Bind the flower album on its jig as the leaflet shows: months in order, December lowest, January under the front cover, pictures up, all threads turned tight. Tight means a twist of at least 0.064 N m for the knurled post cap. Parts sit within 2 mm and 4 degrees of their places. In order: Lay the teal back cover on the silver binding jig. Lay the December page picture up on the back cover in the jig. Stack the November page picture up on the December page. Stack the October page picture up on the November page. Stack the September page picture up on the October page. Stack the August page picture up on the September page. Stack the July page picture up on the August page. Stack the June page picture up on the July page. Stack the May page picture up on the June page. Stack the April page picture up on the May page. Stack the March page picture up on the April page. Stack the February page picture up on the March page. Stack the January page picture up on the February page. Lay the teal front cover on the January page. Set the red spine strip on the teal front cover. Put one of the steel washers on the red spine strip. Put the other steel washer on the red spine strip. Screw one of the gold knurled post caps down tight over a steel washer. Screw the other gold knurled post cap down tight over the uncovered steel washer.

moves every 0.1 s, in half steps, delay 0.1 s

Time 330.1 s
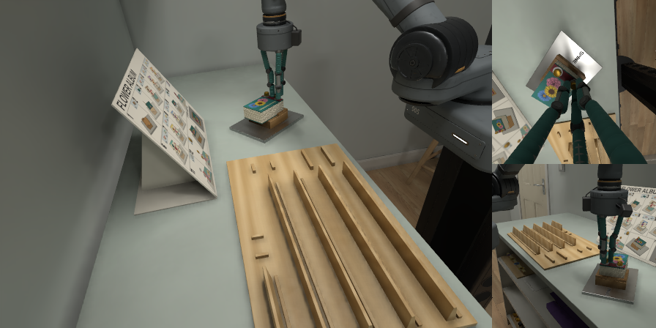C536 R517594469500600500581500559014e548496423

R500500500500522500500
R500500500500522500500e501510496
R500500500500520500500
R496500501500520500500e501528492
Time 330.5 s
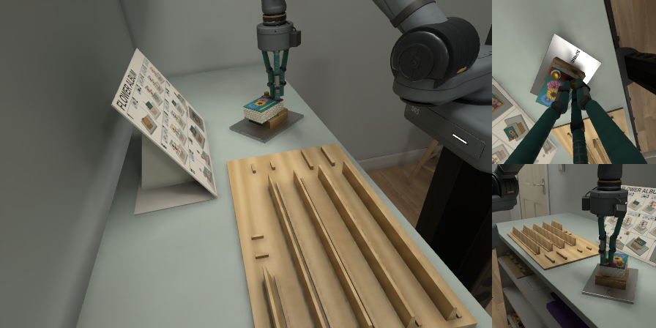C536 R517594469500600500589500545014e548497423

R498498502500520500500
R500500500500514502500
hold
Re509536493
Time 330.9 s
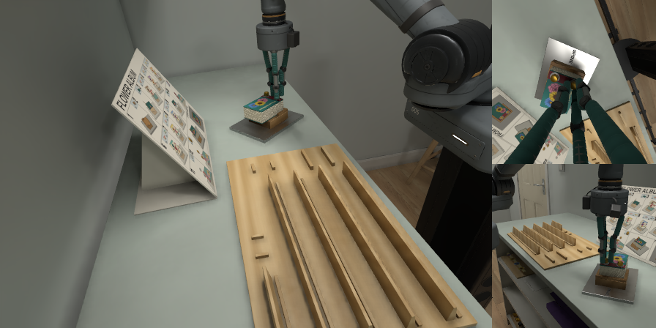C536 R517594469500600500595500532014e549502422

hold
hold
hold
hold
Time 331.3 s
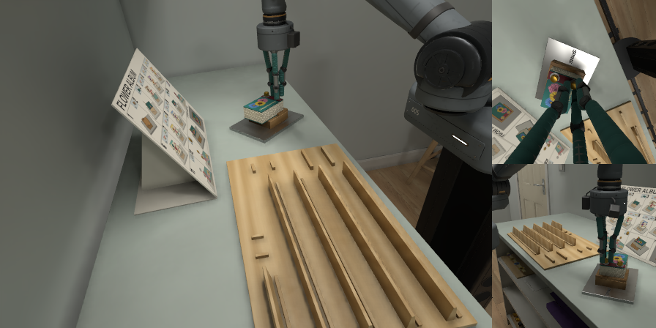C536 R517594469500600500595500532014e550507421

R500500500500502500510
R500500500500502500508
hold
hold
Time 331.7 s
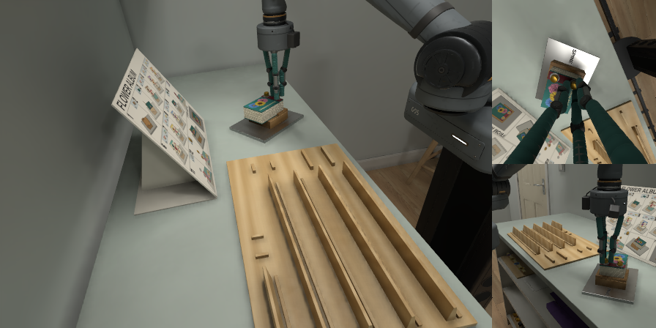C536 R517594469500600500595500531019e550507421

R500500500500474500500
R500500500500430498500
R500500500500400498500
R498500500500392500500
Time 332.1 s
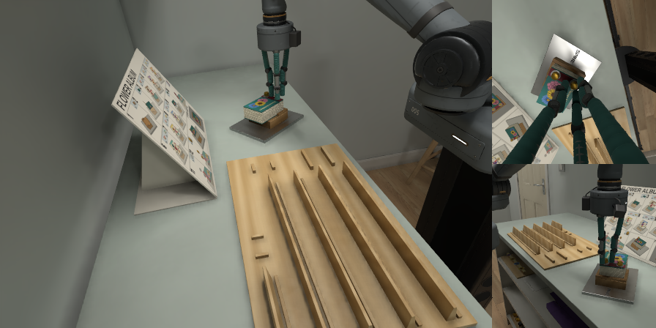C536 R517594469500600500585500553022e550506421

R500498500500390502500
R500498500500388500500
R502500500500390500500e500498502
R500502500500390500500
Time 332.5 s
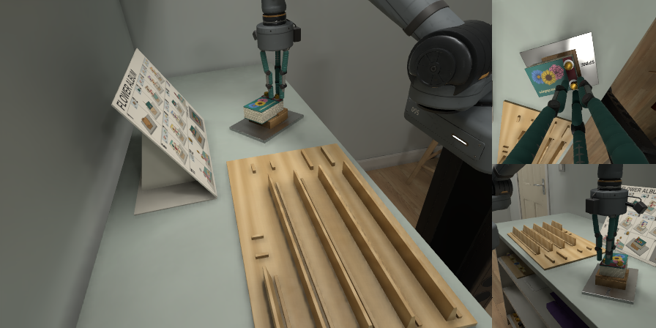C536 R517594469500600500518500598022e549504421

R500500500500390500500
R500500500500390500500
R500500500500390500500
R500500500500390500500
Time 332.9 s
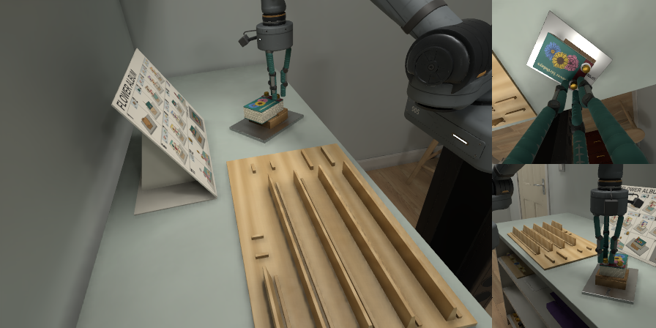C536 R517594469500600500439500579022e549502421

R500498500500390500500
R500500500500390500500e498498500
R500500500500390500500
R500500500500390500500
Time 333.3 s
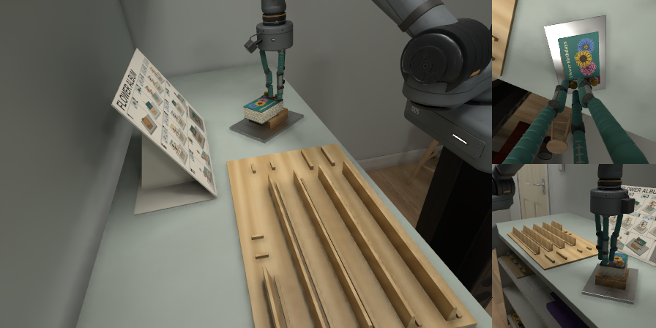C536 R517594469500600500400500508022e549501422

R500500500500390500500
R500500502500390500500
R500500500500390498500
R500500500500390498500
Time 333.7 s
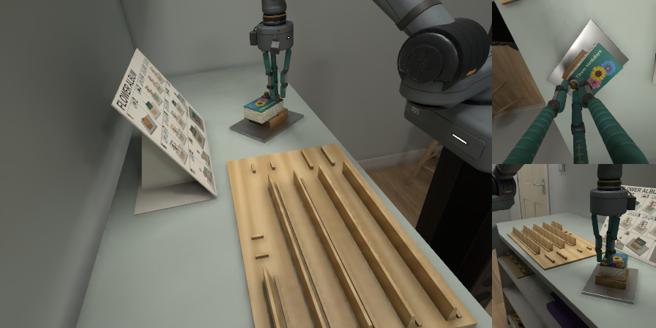C536 R517594469500600501434500425022e548498422

R500500500500390500500e499498504
R500500500498390500500
R502500498500390500500
R500500500500390500500
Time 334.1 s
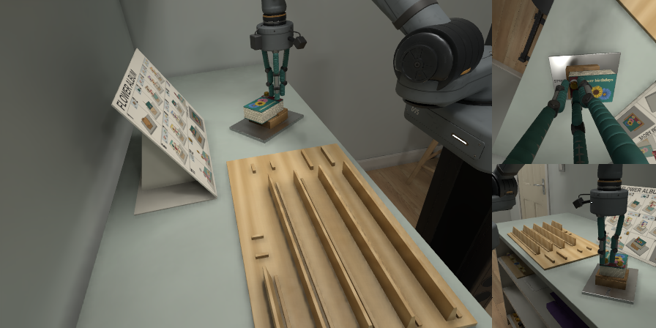C536 R517594469500600500501500400022e548498423

R500500500500390498500
R500500500500390498500
R500500500500390500500
R500500500500390500500e500498500
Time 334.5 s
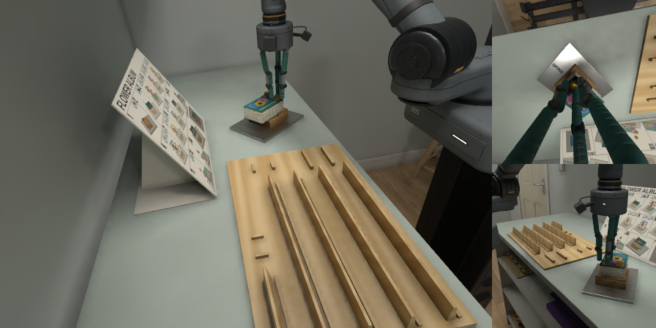C536 R517594469500600500575500434022e548495424

R500500500500410500500
R500500500500444500500
R500500500500466500500
R500500500500474500500
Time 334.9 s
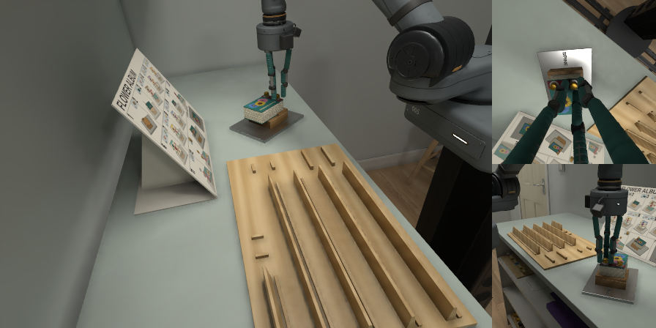C536 R517594469500600500600500493022e548495424

R500500500500476500500
R498500500500476500500
R496500501500474500500e497480510
R498500500500474500500e498458529
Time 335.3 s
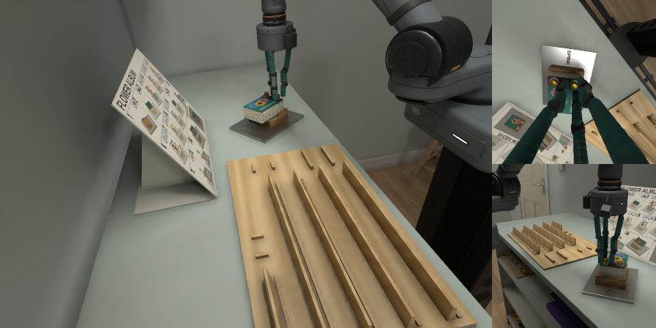C536 R517594469500600500599500515022e547493425

R502500502500476500478e505454536
hold
R504500499498496500500
hold
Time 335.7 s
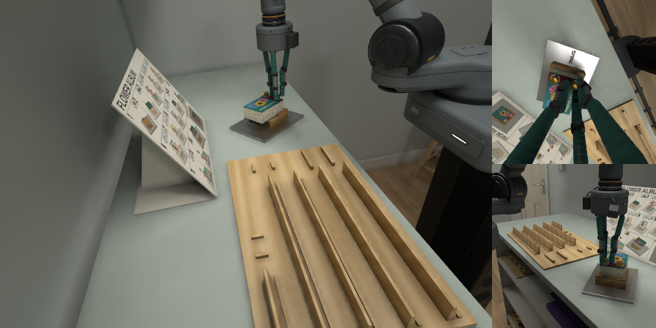C536 R517594469500600500596500528017e548487429

hold
hold
R500500500500508500500
R500500500500546500500
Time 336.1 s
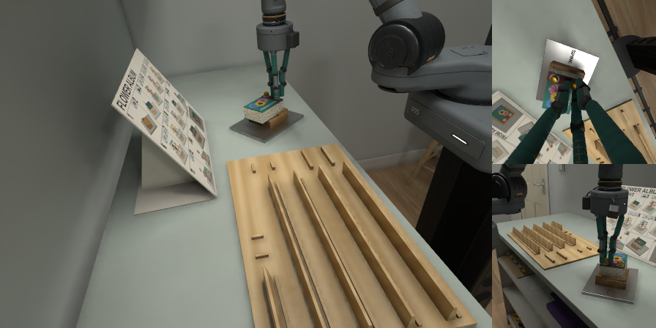C536 R517594469500600500596500528014e548487430

R500500500500588500500
R500500500500606500500
R500500500500610500500
R500500500500610500500
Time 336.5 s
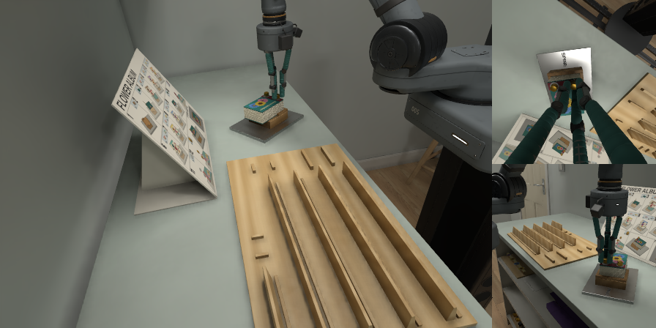C536 R517594469500600500597500475014e548488429

R500500500500610500500
R500500500500610500500
R500500500500610500500
R500500500500610500500
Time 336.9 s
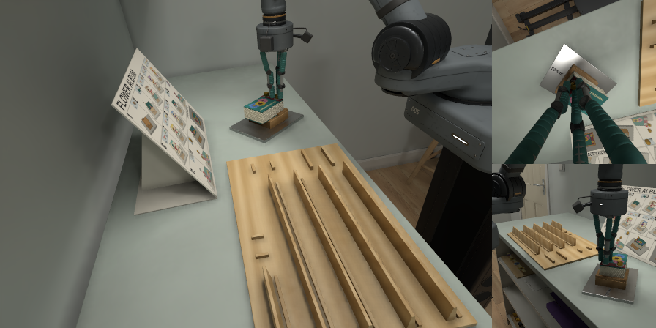C536 R517594469500600500546500411014e548489428

R500500500500610500500
R500500500500610500500
R500500500500610500500
R500500500500610500500
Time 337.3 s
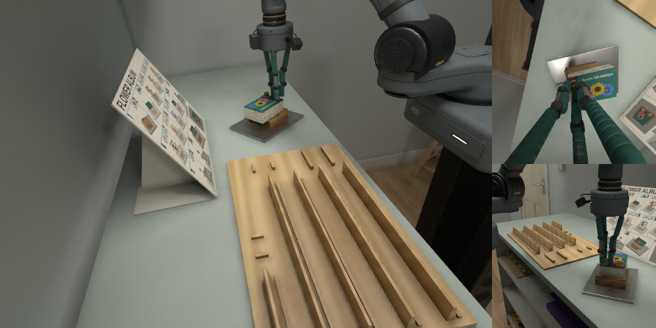C536 R517594469500600500466500406014e548490427

R500500500500610500500
R500500500500610500500
R500500500500610500500
R500500500500610500500
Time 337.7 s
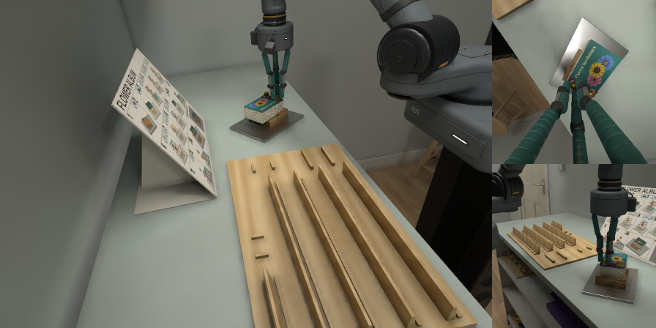C536 R517594469500600500407500462014e548491426

R500500500500610500500
R500500500500610500500
R500500500500610500500
R500500500500610500500
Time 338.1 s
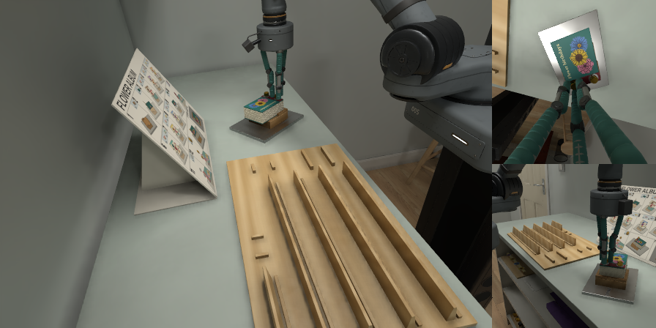C536 R517594469500600500415500552014e548493425

R500500500500610500500e501510494
R500500500500610500500
R500500500500610500500
R500500500500612500500
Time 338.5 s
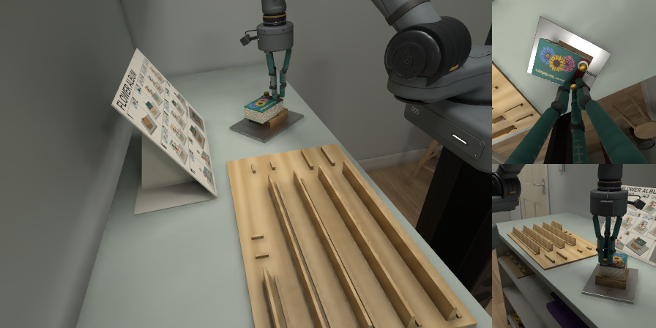C536 R517594469500600500471500596014e548494424

R500500500500610500500
R500500500500610500500
R498498500500604500500
R498498500500574500500
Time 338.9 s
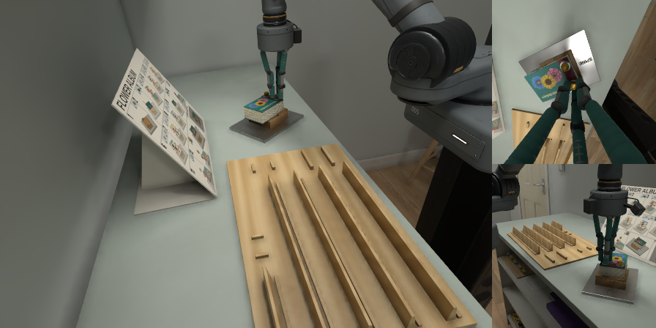C536 R517594469500600500552500586014e548496424

R500500500500540500500
R500500500500524500500
R500498500500520500500
R500498500500520500500
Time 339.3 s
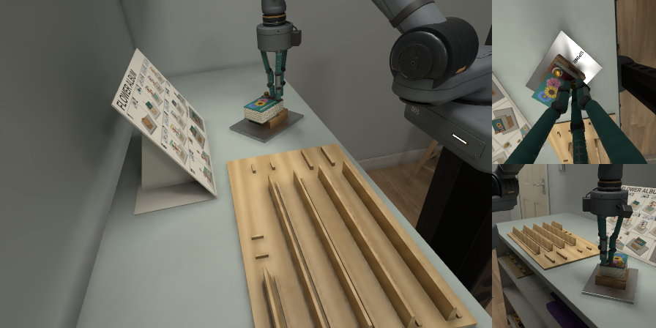C536 R517594469500600500581500559014e548496424

R500500500500520500500
R500500500500520500500
R500498500500522500500e503508494
R498498500500522500500e503530490
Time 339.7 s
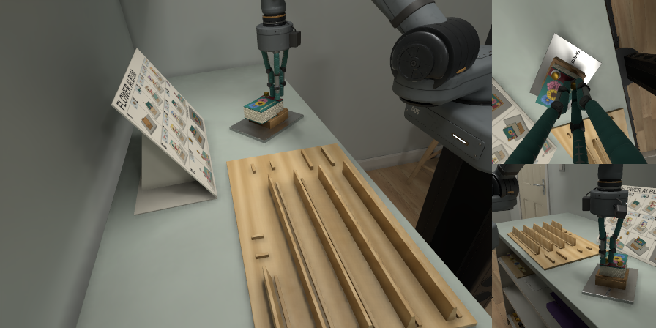C536 R517594469500600500589500546014e548497423

R498498500500520500500
R500500500502514502500
Re513548488
Re507528493
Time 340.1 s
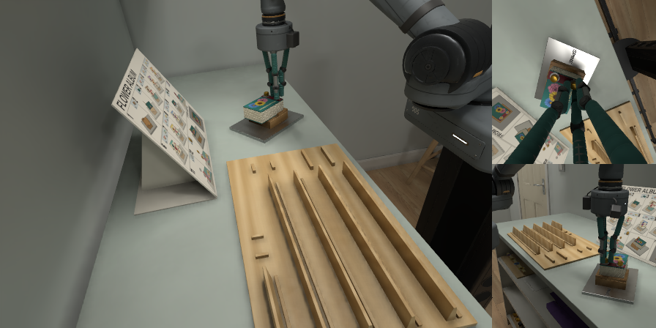C536 R517594469501600500595500532014e549503421

R500500500500500500500
hold
R500500500500500500510
R500498500500500500508
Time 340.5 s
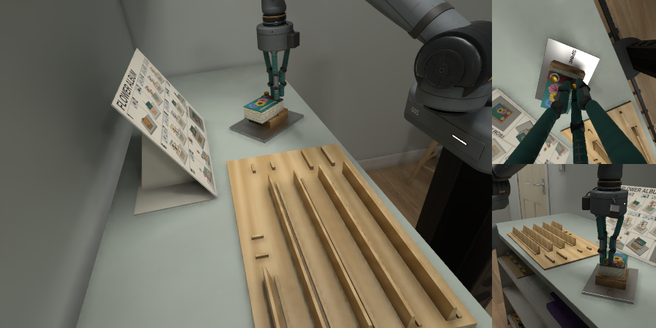C536 R517594469500600500595500532014e550507420

hold
hold
R500502500
R500502500500472500500
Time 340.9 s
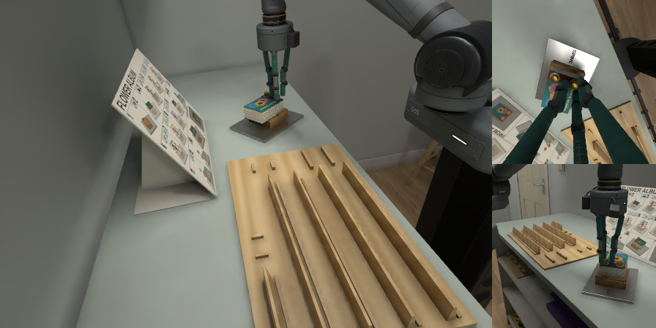C536 R517594469500600500595500532022e550507420

R500500500500426500500
R500500500500398500500
R500500500500390500500
R500500502500390500500
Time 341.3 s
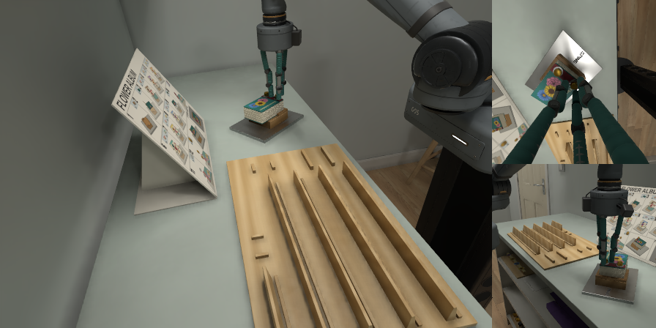C536 R517594469500600500571500571022e550505421

R500500500500390500500e499500504
R500500500500390500500
R500500500500390500500
R500500500500390500500
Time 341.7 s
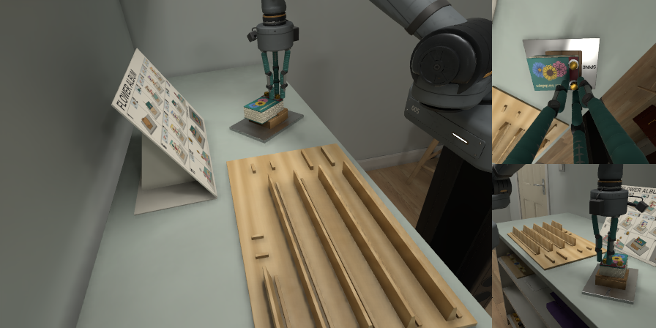C536 R517594469500600500495500600022e549504421

R500500500500390500500
R500498498500390500500
R500498500500390500500
R500500500500390500500
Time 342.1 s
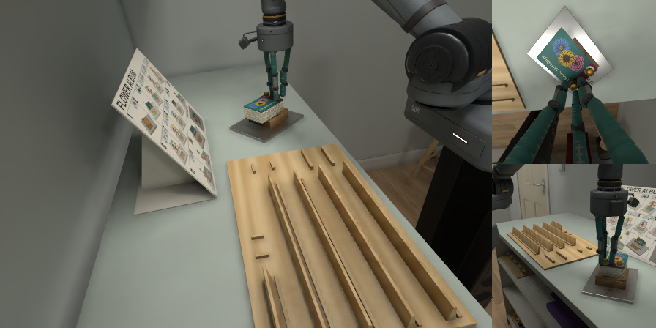C536 R517594469500600500423500564022e549502422

R500500500500390500500e500498500
R500500500500390500500
R500500500500390500500
R500500500500390500500
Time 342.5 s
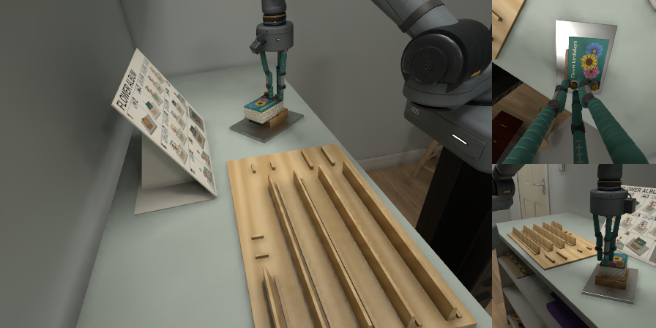C536 R517594469500600500403500475022e549500422

R500500500500390500500
R500500500500390500500
R500500500500390498500
R500500500500390498500
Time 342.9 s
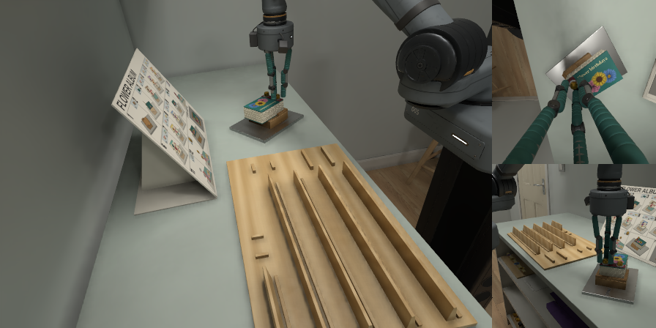C536 R517594469500600500444500417022e549498422

R500500500500390500500e500502500
R500500500500390500500
R500500500500390500500
R500500502500390500500
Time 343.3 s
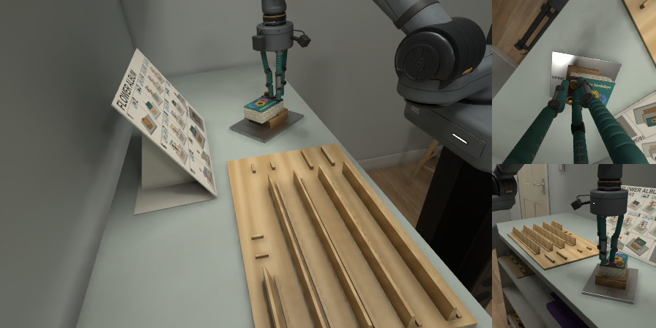C536 R517594469500600500524500403022e548498423

R500502500500390498500
R500500498500390498500
R500498500500390500500
R500500500500412500500
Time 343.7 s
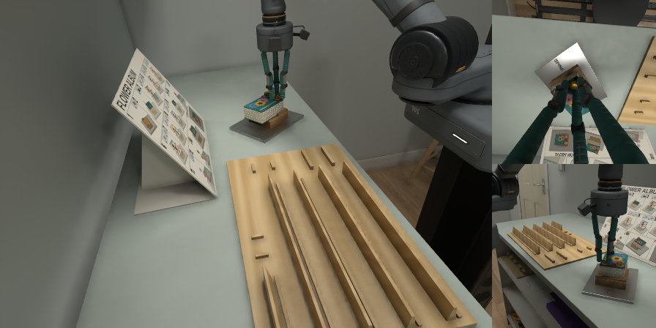C536 R517594469500600500592500462022e548495424

R500500500500446500500
R500500500500468500500
R500500500500476500500
R500500500500476500500
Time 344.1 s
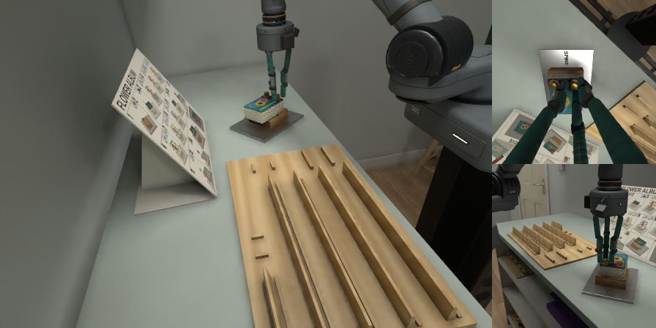C536 R517594469500600500600500499022e548494424

R500500500500476500500
R498500500500476500500e498480512
R498500500500474500500e498460529
R500502502500476500478e505456534
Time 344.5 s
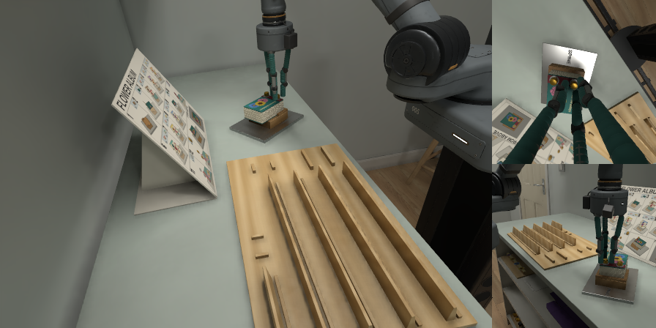C536 R517594469500600500598500517022e547492425

R504502501498486500500
hold
hold
hold
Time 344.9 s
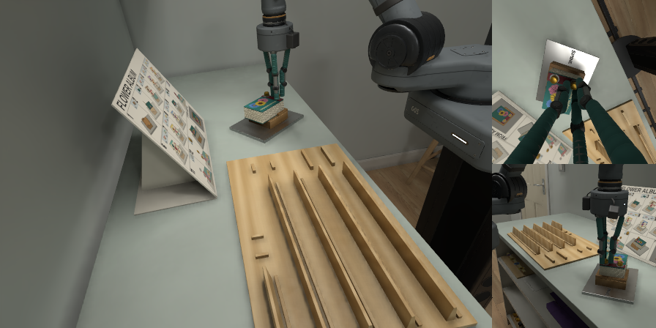C536 R518594469500600500596500529015e548487430

hold
R500498500500508500500
R500498500500546500500
R500500500500588500500
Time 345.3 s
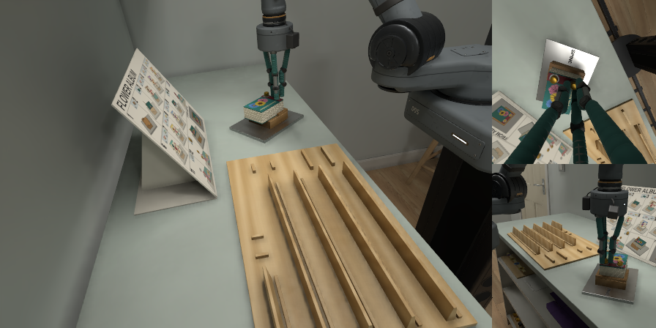C536 R517594469500600500596500526014e548487430

R500500500502606502500
R500500500502610500500
R500498500500610500500
R498500500500610500500
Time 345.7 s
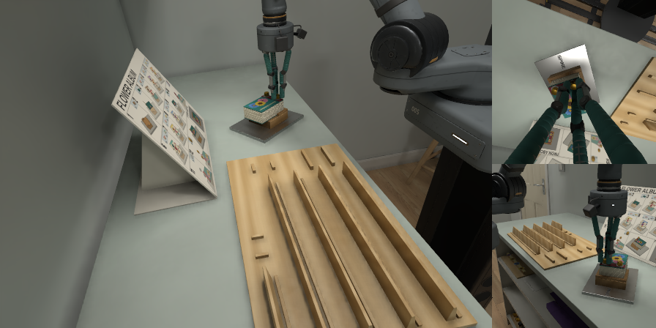C536 R517594469500600500589500455014e548488429

R500500500500610500500
R500498500500610502500
R500500500500610502500
R500498500500610500500
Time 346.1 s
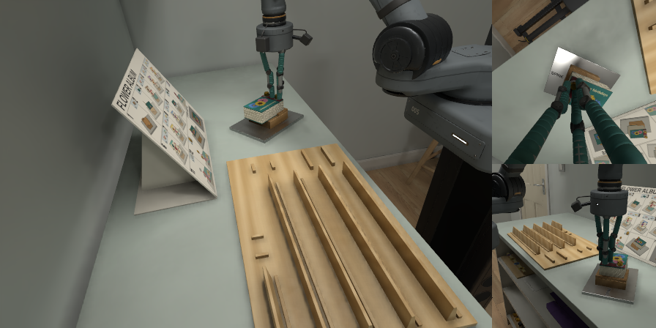C536 R517595469500600500516500401014e548490427

R500498500500610500500
R498500500500610502500
R500500500500610502500
R500498500500610500500
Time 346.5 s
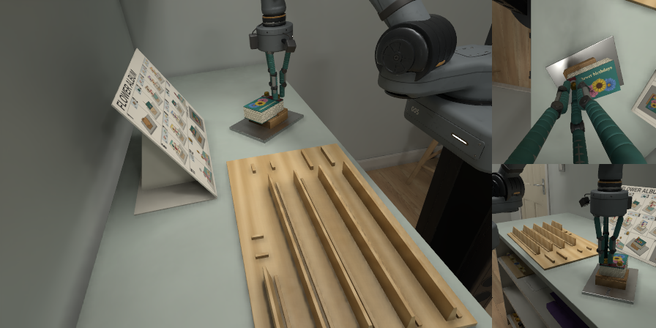C536 R517595469500600500438500421014e547491427

R500498500500610500500
R500498500500610500500
R500500500502610502500
R500500500502610502500
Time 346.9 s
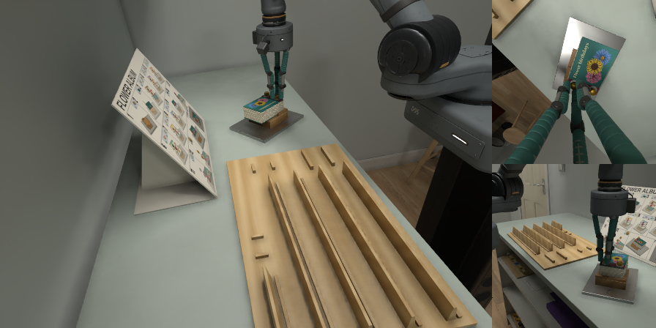C536 R517595469500600500402500483014e547492426

R498498500500610500500
R498498500500610500500
R500500502500610500500e503514492
R500500500500610502500
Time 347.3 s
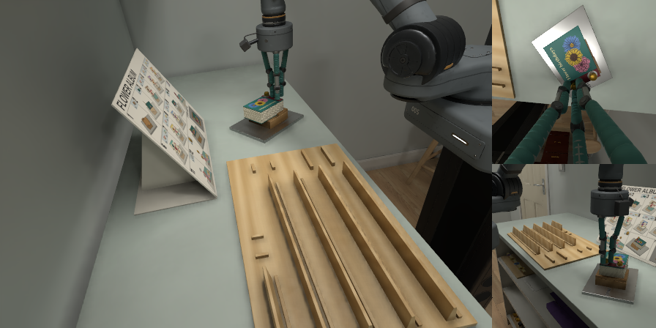C536 R517595469501600500421501561014e547493425

R500500500502610500500
R498498500502610500500
R498498500500610500500
R500500500500610502500
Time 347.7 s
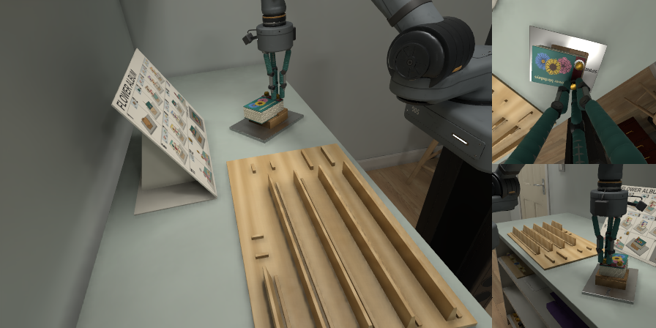C536 R517595469500600500502500600014e548496424

R500500500500610502500
R500498500500604500500
R498498500500574500500
R500498502500540500500
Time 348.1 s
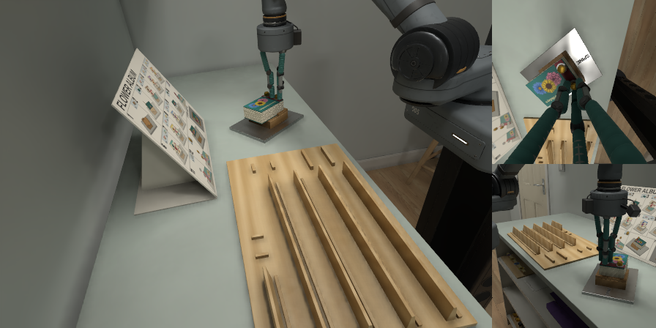C536 R517595469500600500567500574014e548497423

R500498502500524500500
R500500500500520500500
R500500500500520502500
R500500500500522502500
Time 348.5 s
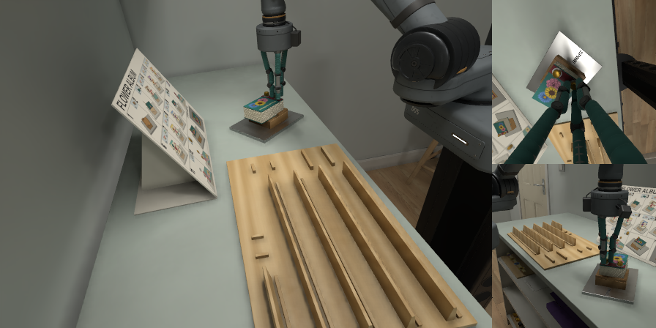C536 R517595469500600500584500554014e548497423

R500498500500522500500
R498498500500520500500
R496498501500520500500e501524492
R496498501500520500500
